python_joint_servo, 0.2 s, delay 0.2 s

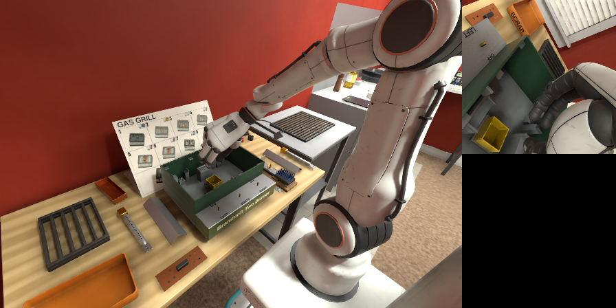R joints 20 0 127 -108 -68 50, 518 -1 940, 42 0 -91, 3 100 1, 26, tips 22 46 174, 33 94 177, 9 94 176, -14 57 91, -30 56 81. Torso joints 459. Base. Camera 37 399 1401, 58 -58 -57, -67 -74 7
arm.servo_j([0.353, 0.002, 2.217, -1.879, -1.188, 0.865])
arm.gripper.move(0.026)
arm.move_thumb(0.022, 0.046, 0.174)
arm.move_index(0.033, 0.094, 0.177)
arm.move_middle(0.009, 0.094, 0.176)
arm.move_ring(-0.014, 0.057, 0.091)
arm.move_little(-0.030, 0.056, 0.081)
torso.move(0.459)
base.move(0.000, 0.000, 0.000)

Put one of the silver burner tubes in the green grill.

arm.servo_j([0.426, -0.097, 2.202, -1.835, -1.169, 1.071])
arm.gripper.move(0.035)
arm.move_thumb(0.021, 0.039, 0.176)
arm.move_index(0.033, 0.095, 0.178)
arm.move_middle(0.010, 0.095, 0.178)
arm.move_ring(-0.014, 0.057, 0.094)
arm.move_little(-0.030, 0.055, 0.085)
